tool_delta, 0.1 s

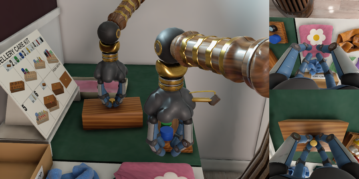R -93 564 1043, 1 100 0, 77 -1 -64, 17, tips 0 -21 178, 18 0 178, -1 16 178, -18 0 178. L 85 488 649, 0 100 1, 67 0 -74, 27, tips 0 24 179, 24 0 179, 0 -23 179, -23 -1 179. Base. Camera 652, 0 44 90, 100 1 0

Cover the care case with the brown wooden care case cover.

R500500495500500500485t500523485i464500475m501467475r535500475 L500500500500500500501t500499500i500500500m500499500r500500500 B500500500
